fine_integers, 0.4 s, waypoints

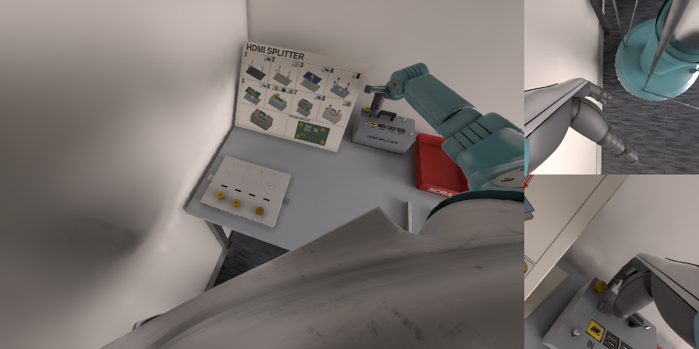R 480 -667 951, 2 0 -100, 70 -71 2, 16, tips 16 24 124, 15 66 125, 6 44 74. L -22 257 644, -71 0 -70, -70 3 71, 96, tips 15 12 123, 21 -106 124, 4 -106 125. Base. Head -26 57. Camera 95 -30 1480, 49 -23 -84, -43 -90 0
47970,-66659,95106,28978,11907,338,1565,1564,2433,12394,1492,6637,12491,626,4358,7408,-2223,25660,64408,17278,-17753,-7191,9600,1513,1198,12310,2121,-10568,12423,408,-10622,12529,0,0,0,-4453,10012

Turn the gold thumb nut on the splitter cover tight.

49131,-65877,95138,28953,11904,329,1652,1574,2447,12398,1473,6823,12503,618,4377,7417,-2237,25651,64412,17279,-17755,-7190,9600,1512,1196,12310,2121,-10564,12425,408,-10618,12530,13,-11,-2,-4427,10012
